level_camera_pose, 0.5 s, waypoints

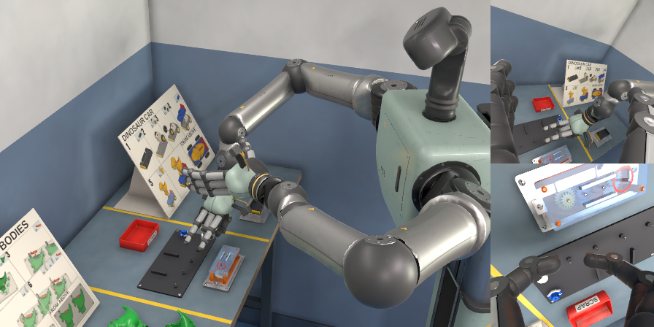R -70 1053 1390, -19 96 -22, -48 -28 -83, 23, tips 0 -21 129, 23 102 129, 0 20 131, -23 103 129. L -50 673 1168, -61 7 79, 73 -33 60, 126, tips 0 76 145, 23 -74 147, 0 -74 147, -23 -74 147. Camera 1118, 1 50 86, 100 -2 0
R482763597481596478452472417023t500500500i500500500m500500500r500500500 L488668542439507579573467560126t500500500i500500500m500500500r500500500

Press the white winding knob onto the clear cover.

R479763603476593471415465461024r500501500 L487668542
